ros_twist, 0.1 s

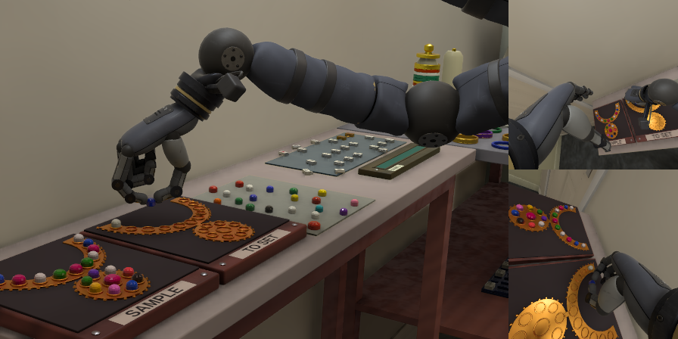R 695 -77 48, 0 0 -100, 82 57 0, 1, tips 18 34 106, 19 57 108, 6 44 67, -10 42 60, -21 40 54. L 611 11 365, 0 0 -100, -100 0 0, 96, tips 15 12 123, 21 -106 124, 4 -106 125, -13 -107 122, -28 -104 102. Camera 264 829 360, 29 -92 -25, -95 -31 4

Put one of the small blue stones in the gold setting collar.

right_twist: {linear: {x: 0.027, y: 0.070, z: -0.047}, angular: {x: 0.01, y: -0.05, z: 0.12}}
right_gripper: {position: 0.000}
right_thumb: {thumb_x: -0.007, thumb_y: 0.010, thumb_z: 0.001}
right_index: {index_x: -0.006, index_y: -0.012, index_z: 0.001}
right_middle: {middle_x: 0.000, middle_y: 0.000, middle_z: -0.015}
right_ring: {ring_x: 0.001, ring_y: 0.007, ring_z: -0.018}
right_little: {little_x: -0.002, little_y: 0.010, little_z: -0.005}
left_twist: {linear: {x: 0.000, y: 0.000, z: 0.000}, angular: {x: 0.00, y: 0.00, z: 0.00}}
left_gripper: {position: 0.096}
left_thumb: {thumb_x: 0.000, thumb_y: 0.000, thumb_z: 0.000}
left_index: {index_x: 0.000, index_y: 0.000, index_z: 0.000}
left_middle: {middle_x: 0.000, middle_y: 0.000, middle_z: 0.000}
left_ring: {ring_x: 0.000, ring_y: 0.000, ring_z: 0.000}
left_little: {little_x: 0.000, little_y: 0.000, little_z: 0.000}
